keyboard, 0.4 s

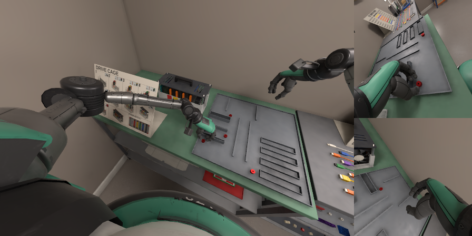R 433 334 418, 1 100 -1, 2 1 100, 28, tips 15 25 124, 24 68 125, 7 68 125, -10 40 66, -21 39 60. L 135 528 310, 0 100 0, -99 0 14, 22, tips 15 -28 124, 24 -65 125, 6 -65 125, -10 -40 66, -21 -39 60. Base. Head 17 49. Camera 570, -1 77 64, 100 1 0

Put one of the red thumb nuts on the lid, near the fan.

L> f13 s3
